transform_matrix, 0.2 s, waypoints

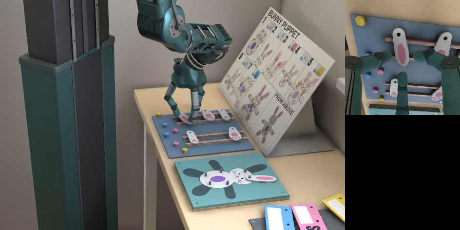R 61 288 37, 0 -1 -100, 94 33 0, 42, tips 0 -29 152, 25 15 152, -25 14 152. Base. Camera 722 -1007 831, -42 77 -48, 87 49 3
matrix: -0.331 0.944 0.004 0.061 0.944 0.331 -0.007 0.288 -0.008 0.002 -1.000 0.037; gripper: 0.042; thumb: 0.000 -0.029 0.152; index: 0.025 0.015 0.152; middle: -0.025 0.014 0.152
base: 0.000 0.000 0.000

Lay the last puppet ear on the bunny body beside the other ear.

matrix: -0.333 0.943 0.002 0.062 0.943 0.333 -0.003 0.288 -0.004 0.001 -1.000 0.032; index: 0.026 0.014 0.152
